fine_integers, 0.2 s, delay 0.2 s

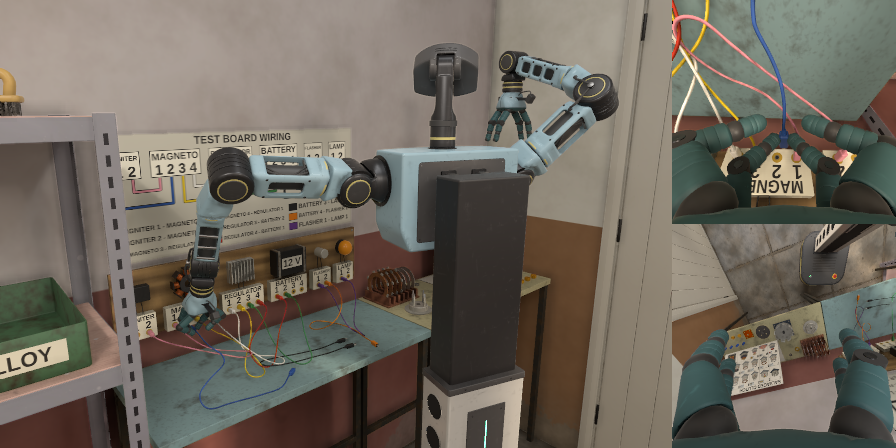R 266 -392 625, 0 0 -100, 0 100 0, 112, tips 19 -66 131, 19 66 131, -19 66 131, -19 -66 131. L 329 580 126, 33 11 -94, -33 95 0, 29, tips 19 23 109, 19 -23 109, -19 -11 133, -19 11 133. Base. Camera -946 686 692, 90 -37 -22, -38 -93 -1
26581,-39213,62469,1,-31403,-17,11170,1857,-6584,13116,1857,6569,13122,-1857,6569,13122,-1857,-6568,13122,32860,57974,12588,-4617,27456,782,2933,1857,2268,10906,1857,-2285,10913,-1857,-1115,13279,-1857,1127,13291,0,0,0

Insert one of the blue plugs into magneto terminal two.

26596,-39199,62464,1,-31394,-11,11170,1857,-6583,13116,1857,6567,13123,-1857,6567,13122,-1857,-6567,13123,34887,57744,11742,-4047,27501,642,2991,1857,2324,10915,1857,-2369,10888,-1857,645,12485,-1857,-645,12508,7,4,-5
